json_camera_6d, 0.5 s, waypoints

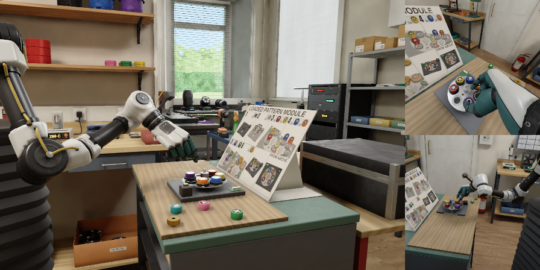R -41 69 924, 38 80 47, 67 11 -74, 21, tips 15 22 124, 15 72 126, 7 43 73, -10 40 63, -22 39 56. Base. Camera 317, 1 -99 -14
{"arm": {"position": [-0.041, 0.069, 0.924], "rotation": [0.642, -0.590, 0.489, 0.667, 0.114, -0.737], "gripper": 0.021, "thumb": [0.015, 0.022, 0.124], "index": [0.015, 0.072, 0.126], "middle": [0.007, 0.043, 0.073], "ring": [-0.010, 0.040, 0.063], "little": [-0.022, 0.039, 0.056]}, "base": [0.000, 0.000, 0.000]}

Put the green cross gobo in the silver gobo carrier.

{"arm": {"position": [-0.041, 0.069, 0.923], "rotation": [0.642, -0.591, 0.489, 0.666, 0.114, -0.737], "gripper": 0.022, "thumb": [0.015, 0.021, 0.124], "index": [0.016, 0.072, 0.126], "middle": [0.007, 0.043, 0.074], "ring": [-0.010, 0.040, 0.065], "little": [-0.022, 0.039, 0.060]}, "base": [0.006, 0.002, -0.041]}
